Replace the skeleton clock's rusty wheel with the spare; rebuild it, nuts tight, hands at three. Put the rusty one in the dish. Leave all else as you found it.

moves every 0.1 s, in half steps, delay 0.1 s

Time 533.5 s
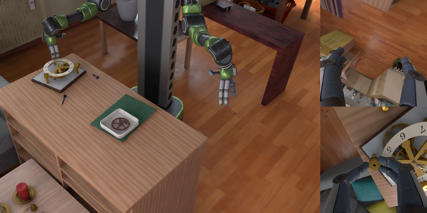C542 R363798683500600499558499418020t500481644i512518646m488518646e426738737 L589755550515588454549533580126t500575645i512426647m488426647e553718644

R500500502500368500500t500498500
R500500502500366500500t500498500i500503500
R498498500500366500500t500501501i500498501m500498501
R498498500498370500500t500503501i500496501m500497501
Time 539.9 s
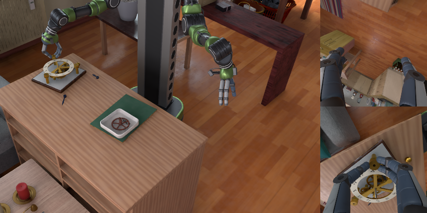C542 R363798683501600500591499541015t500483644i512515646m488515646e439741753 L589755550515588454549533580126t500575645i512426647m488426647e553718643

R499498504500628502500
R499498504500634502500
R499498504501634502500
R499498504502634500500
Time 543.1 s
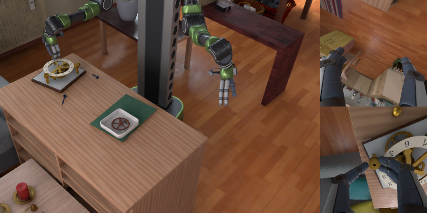C542 R363798683500600499578499438023t500479644i512519646m488519646e429739740 L589755550515588454549533580126t500575645i512426647m488426647e553718644

R500500502500364500500t500499500i500502500m500503500
R498498500500366502500t500502501i500496500m500496500
R498498500498372501500m500496500
R498498500498390501500
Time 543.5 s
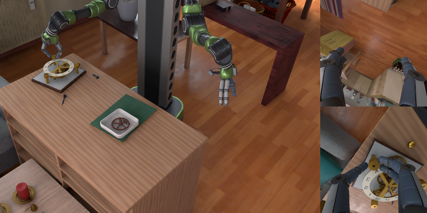C542 R363798683502600501599498516023t500479645i512519646m488520646e436741749 L589755550515588454549533580126t500575645i512426647m488426647e553718643

R498498501498430501500t500499500i500501500m500501500
Rt500505498i500497499m500497499
Rt500511496i500492497m500493497
Rt500515494i500488496m500489496
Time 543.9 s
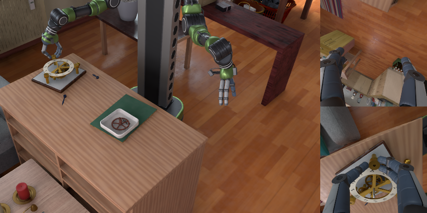C542 R363798683501600500585499553019t500481644i512517646m488517646e439741753 L589755550515588454549533580126t500575645i512426647m488426647e553718643

R500500502m500489496
Rt500513495i500489496m500488496
hold
R500498502498512500500
R501500504500550500500
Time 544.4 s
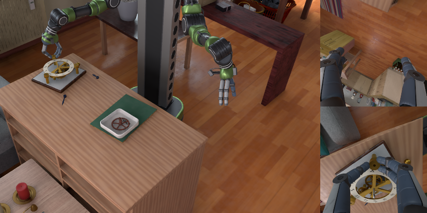C542 R363798683501600500585499553015t500483644i512515646m488516645e439741753 L589755550515588454549533580126t500575645i512426647m488426647e553718643

R501500504500590500500
R501500504500618500500
R499498504500628502500
R499498504501632502500
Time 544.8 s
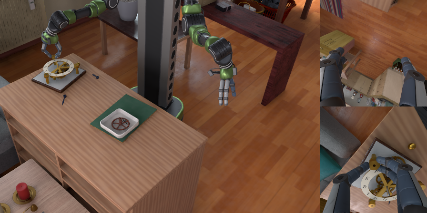C542 R363798683502600500599499512015t500483644i512515645m488515645e437741750 L589755550515588454549533580126t500575645i512426647m488426647e553718643

R499498504501634502500
R501498504502634500500
R501498504500626500500t500510496i500492497m500492497
R499498504500588500500t500503499i500497499m500497499
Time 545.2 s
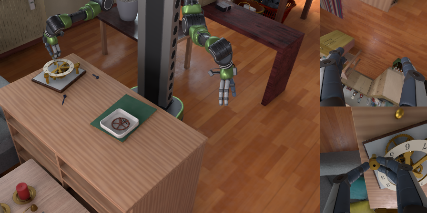C542 R363798683500600499569499428015t500483644i512515645m488516645e430739741 L589755550515588454549533580126t500575645i512426647m488426647e553718643

R499498504502534500500t500499500i500501500m500501500
R497498503500466500500t500498500i500502500m500502500
R498500501500410498500t500497500i500503500m500503500
R498500501500378498500t500497500m500503500
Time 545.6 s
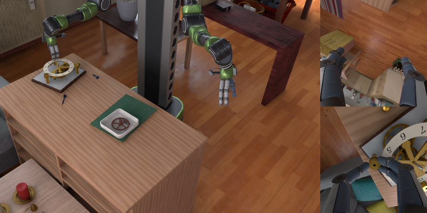C542 R363798683500600499559499419019t500481644i512518646m488518646e426738737 L589755550515588454549533580126t500575645i512426647m488426647e553718644

R500500502500368500500i500502500m500503500
R500498502500366502500t500499500i500502500m500502500
R500498500498366501500t500501502i500497501m500498501
R498500500498370501500m500497501
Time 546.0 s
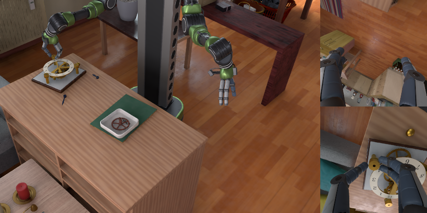C542 R363798683502600500597498476024t500479644i512520646m488521646e434740746 L589755550515588454549533580126t500575645i512426647m488426647e553718644

R498500500498376501500t500502501
R498498501497412503500t500501500i500499500m500499500
R498498501498458501500t500507497i500496498m500496498
R499498504498520500500t500512495i500491496m500492497
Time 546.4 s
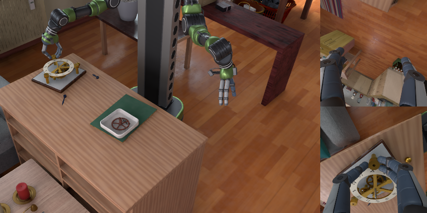C542 R363798683501600500586499551020t500480646i512517647m488518647e439741753 L589755550515588454549533580126t500575645i512426647m488426647e553718643

R499500504500572500500t500509497i500493497m500494498
R499498504500608500500
R499498504500626502500t500509497i500493498m500494498
R499498504500632502500
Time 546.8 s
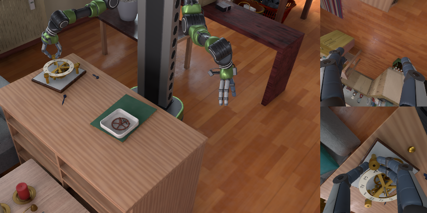C542 R363798683502600499599498510016t500482644i512515646m488516646e437741751 L589755550515588454549533580126t500575645i512426647m488426647e553718643

R499498504501634502500t500511495i500492497m500493497
R499498504502634500500t500512495i500491496m500492497
R501498504502634500500i500490496m500491497
R501496504502604500500t500505498i500495498m500496498
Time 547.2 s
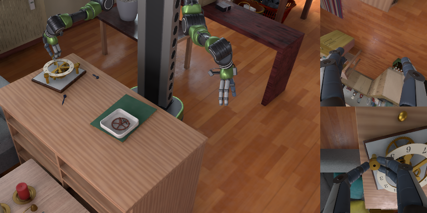C542 R363798683500600499575499433015t500483644i512515646m488516645e430739742 L589755550515588454549533580126t500575645i512426647m488426647e553718643

R499496504500558500500t500499500i500500501m500500501
R499498504500492500500t500498500i500502500m500502500
R500498502500430500500t500497500i500502500m500503500
R500500502500388500500t500496500i500503499m500503499
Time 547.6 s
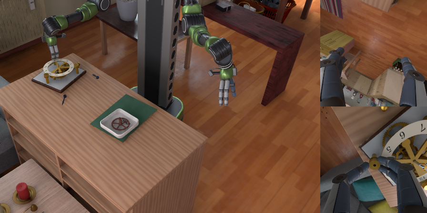C542 R363798683500600499554499416019t500481644i512518646m488518646e426738736 L589755550515588454549533580126t500575645i512426647m488426647e553718644

R498500501500370500500m500503500
R498500501500366500500i500502500
R498498500500366500500t500497501i500501501m500502501
R500498500498368500500t500502501i500497501m500497501
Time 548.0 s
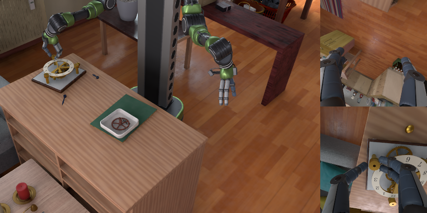C542 R363798683501600500598499479025t500478644i512520646m488521646e433740745 L589755550515588454549533580126t500575645i512426647m488426647e553718644

R498498500498372501500
R498498500497396503500t500503501i500496500m500496500
R498498501497438503500t500499500i500499500m500499500
Rt500504499i500496499m500496499
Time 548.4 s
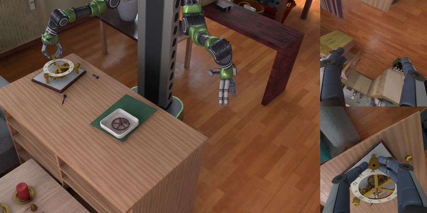C542 R363798683501600501587499549021t500480645i512518647m488518646e438741752 L589755550515588454549533580126t500575645i512426647m488426647e553718643

Rt500510496i500491497m500492497
Rt500516494i500486495m500487496
Rt500512495i500490496m500490496
Ri500490497m500490497
Rt500511496
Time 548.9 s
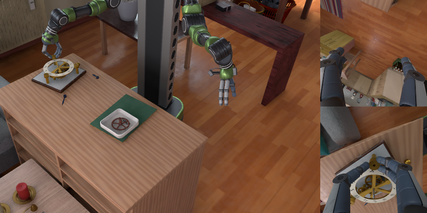C542 R363798683500600500584500554015t500483644i512515646m488516646e439741753 L589755550515588454549533580126t500575645i512426647m488426647e553718643

R500498502500520500500
R499500504500560500500i500490496
R499500504500596500500
R499500504500620500500
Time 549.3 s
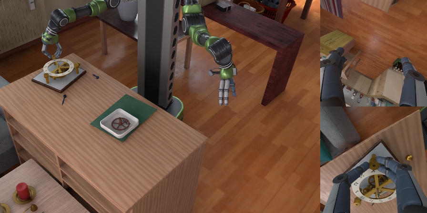C542 R363798683501600500594499535015t500483644i512514646m488515646e439741752 L589755550515588454549533580126t500575645i512426647m488426647e553718643

R499498504500630500500
R499498504500634502500t500513495i500490496m500489496
R499498504500634502500t500514495i500489496
R499498504501634502500
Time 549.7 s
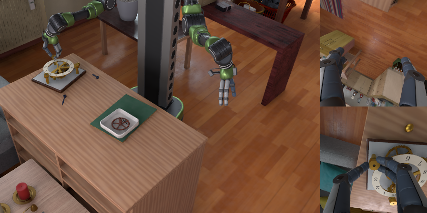C542 R363798683501600499594499467015t500483644i512514646m488515646e433740745 L589755550515588454549533580126t500575645i512426647m488426647e553718643

R499498504502620500500t500509497i500493497m500492497
R499498504502576500500t500502499i500498499m500498499
R499498504500520498500t500499500i500501500m500501500
R499500504499452498500t500497500i500501500m500502500
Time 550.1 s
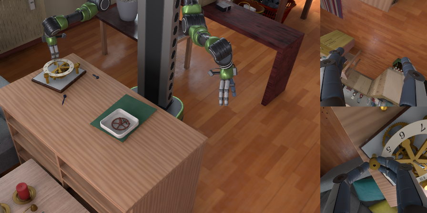C542 R363798683499600500548500412017t500483644i512516646m488517646e426738736 L589755550515588455549533580126t500575645i512426647m488426647e553718644

R498500501499404498500t500496500i500502500m500503500
R500500502500376500500t500495500i500505500m500505500
R500500502500366500500t500496501i500507500m500506500
R500500500500364500500m500505500
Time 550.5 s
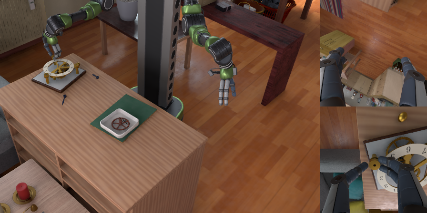C542 R363798683501600500587499451025t500478644i512520647m488521646e430739742 L589755550515588454549533580126t500575645i512426647m488426647e553718644

R498500500498366501500t500503501i500495500m500496500
R498500500498370501500i500495500m500496500
R498498500498382501500t500504500i500495500m500496500
R498498500498420501500t500504500i500497500m500496500
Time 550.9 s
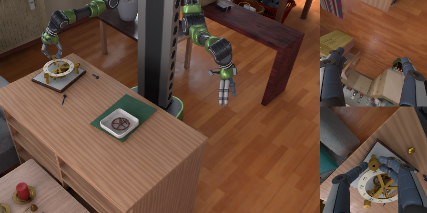C542 R363798683502600501595498530023t500479645i512519647m488520646e437741751 L589755550515588454549533580126t500575645i512426647m488426647e553718643

R498498501498470501500t500504499i500497499m500498499
R499500504498532501500t500510497i500492498m500493498
R501500504498582500500t500514494i500488495m500490496
R501498504500614500500i500489496
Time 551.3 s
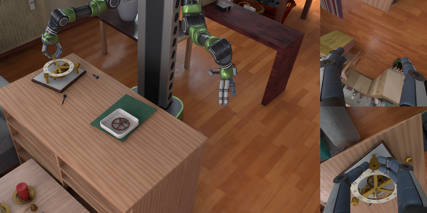C542 R363798683501600500588499547018t500482645i512517646m488517646e439741753 L589755550515588454549533580126t500575645i512426647m488426647e553718643

R499498504500626500500t500515494i500489496m500490497
R499498504500632502500t500516494m500490497
R501496504501634502500
R501496504502634500500i500489496m500489496
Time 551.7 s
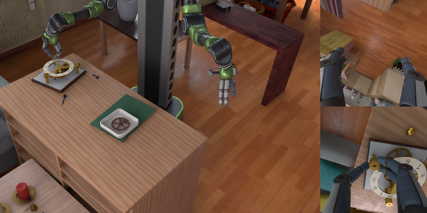C542 R363798683501600498594499465015t500483644i512515646m488516646e434740747 L589755550515588454549533580126t500575645i512426647m488426647e553718643

R501498502502632500500t500513495i500490497m500490497
R500496502502596500500t500505498i500496499m500496499
R500496502502546500500t500499500i500501500m500501500
R500498502500478500500t500498500i500502500m500502500
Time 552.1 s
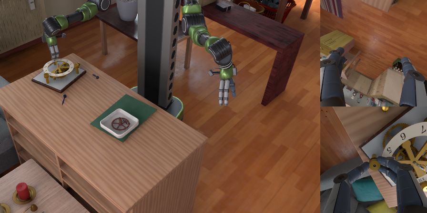C542 R363798683500600499549500413016t500483645i512516646m488517646e426738737 L589755550515588454549533580126t500575645i512426647m488426647e553718644

R498498501500420500500t500497500i500502500m500503500
R498500501500382500500t500496500i500503500m500504500
R498500501500370500500t500495500i500505500m500505500
R500500502500366500500
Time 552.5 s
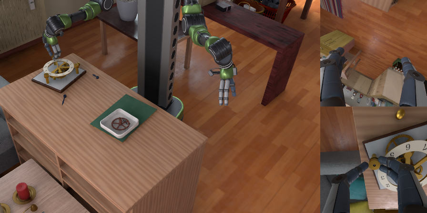C542 R363798683501600499583499445024t500479645i512519646m488520646e430739741 L589755550515588454549533580126t500575645i512426647m488426647e553718644

R500498502500366500500t500501501i500497500m500498501
R500498500498370501500t500503501
R498498500498374501500t500504500m500496500
R498498501498404501500t500505500i500497500m500495500
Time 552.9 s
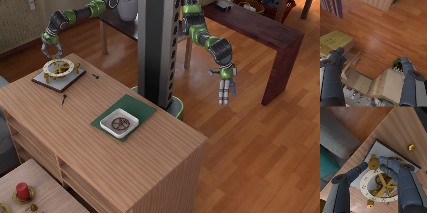C542 R363798683502600500597498523024t500478646i512518647m488520647e437741750 L589755550515588454549533580126t500575645i512426647m488426647e553718643

Rt500504499i500498499m500497499
Rt500509496i500493497m500493497
R500500502t500510496i500492497m500493497
Rt500509496
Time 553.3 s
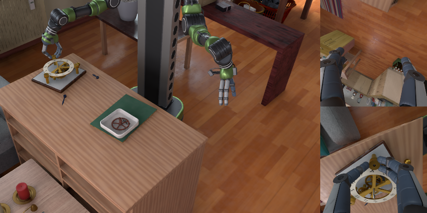C542 R363798683501600500585499553017t500482645i512516646m488516646e439741753 L589755550515588454549533580126t500575645i512426647m488426647e553718643

Rt500510497i500491498m500492498
hold
Rt500511496i500491497m500491497
R499500504500526500500t500512496i500491497m500491497
R499500504500566500500i500490497
R499500504500602500500t500513495m500490497
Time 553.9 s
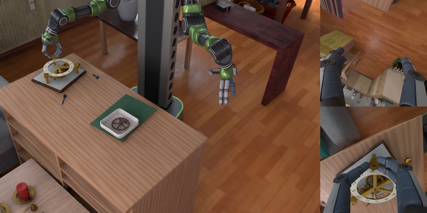C542 R363798683501600500589499545015t500483645i512515646m488516646e439741753 L589755550515588454549533580126t500575645i512426647m488426647e553718643

R501498504500622502500
R499498504500630502500
R499500504500634502500
R499498504500634500500m500491497
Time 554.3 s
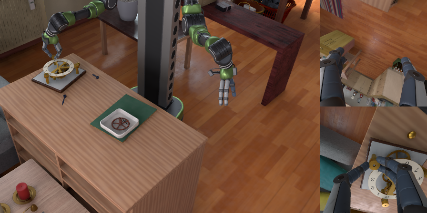C542 R363798683501600499596499473015t500483645i512515646m488515646e435740747 L589755550515588454549533580126t500575645i512426647m488426647e553718643

R501498504500634500500t500511496i500491497
R501498504502612500500t500506498i500495498m500495498
R499498504502568500500t500501500i500499500m500499500
R499498504502506500500t500499500i500501500m500501500
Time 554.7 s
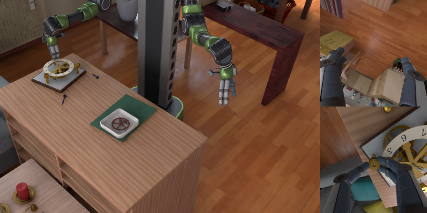C542 R363798683500600499551499414016t500483645i512516646m488516646e427738737 L589755550515588454549533580126t500575645i512426647m488426647e553718644

R500500502500442500500t500497500i500502500m500502500
R498500501500396500500t500496500i500503500m500503500
R498500501500372498500t500494500i500506500m500506500
R500500502500366500500t500496500i500506500m500507500
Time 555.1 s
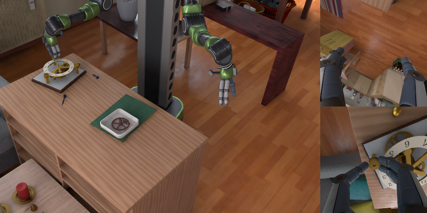C542 R363798683500600499578499437022t500479645i512519647m488519647e429739740 L589755550515588454549533580126t500575645i512426647m488426647e553718644

R500500502500364500500m500505500
R500500500498366501500t500504501i500495500m500495500
R498498500498370501500i500495500m500495500
R496498499498388501500t500504500i500495500m500495500
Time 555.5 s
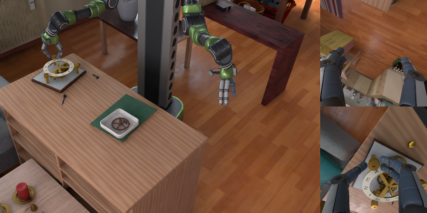C542 R363798683502600501600498505029t500477645i512523647m488523647e436741749 L589755550515588454549533580126t500575645i512426647m488426647e553718643

R496498501498430501500t500501500i500499500m500499500
R498498501498482501500t500506498i500496499m500497499
R499498504498544501500t500513495i500491497m500491497
R501500504498588500500t500517493i500486495m500487495
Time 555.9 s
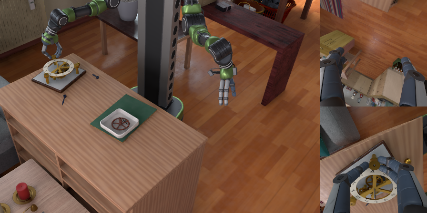C542 R363798683501600500587499549019t500482645i512517646m488518646e439741753 L589755550515588454549533580126t500575645i512426647m488426647e553718643

R499500504500616500500
R501498504500628502500t500516494
R501498504501634502500i500490496m500490497
R501498504501636502500
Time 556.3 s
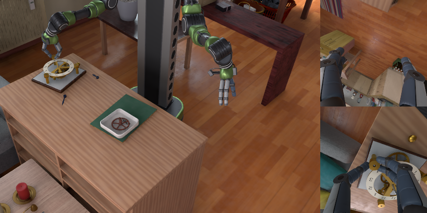C542 R363798683501600499598499482015t500483644i512515646m488516645e435740748 L589755550515588454549533580126t500575645i512426647m488426647e553718643

R501498504502636500500t500515494
R501496504502626500500t500511495i500492497m500492497
R500496502502586500500t500504499i500497499m500497499
R500498502500540500500t500499500i500501500m500501500
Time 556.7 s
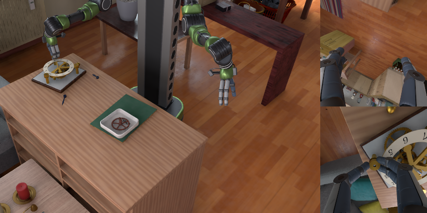C542 R363798684500600499555499417016t500483644i512515646m488517646e428738738 L589755550515588454549533580126t500575645i512426647m488426647e553718643

R498498501500496500500t500498500i500502500m500501500
R500500502500494500500t500497500i500503500m500502500
R500500502t500496500i500504500m500503500
Rt500495500i500507500m500505500
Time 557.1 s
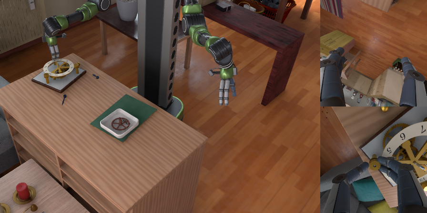C542 R363798684500600499550500413021t500480645i512517646m488520646e426738736 L589755550515588454549533580126t500575645i512426647m488426647e553718644

Ri500507500m500504500
Ri500504500
Rt500499501
R498498501498498500500i500500501
R498498501498476500500
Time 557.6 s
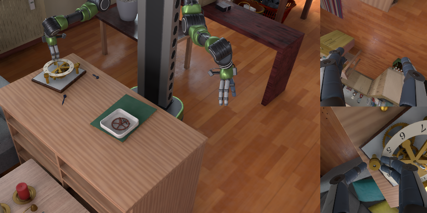C542 R363798684500600500549500413031t500476645i512524646m488524646e426738736 L589755550515588454549533580126t500575645i512426647m488426647e553718644

R496498501500436500500
R498500501500398500500
R498500501500376500500
R500500502500370500500
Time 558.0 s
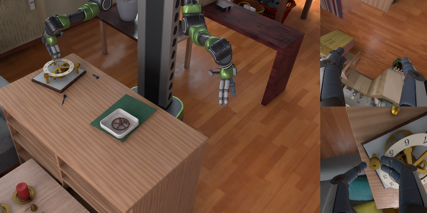C542 R363798683500600499575499433031t500475646i512524647m488524646e429739740 L589755550515588454549533580126t500575645i512426647m488426647e553718644

R500498502498370501500
R500498500498372501500t500506500i500494500m500496501
R498498500498374501500
R498498500498392501500t500506500i500494500m500495500
